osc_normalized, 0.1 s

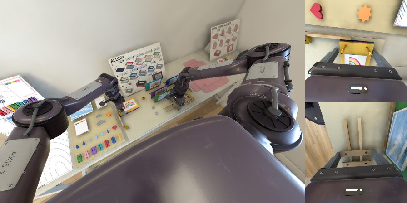R 368 -390 28, 0 0 -100, 100 -1 0, 99. L 540 -22 32, -1 0 -100, 100 0 -1, 110. Base. Head -31 58. Camera 115 -39 700, 45 -27 -85, -51 -86 0

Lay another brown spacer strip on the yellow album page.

[0.002, 0.000, 0.006, 0.000, 0.000, 0.000, -0.60, 0.000, 0.000, 0.000, 0.000, 0.000, 0.000, -0.99, 0.000, 0.000, 0.000, 0.000, 0.000]
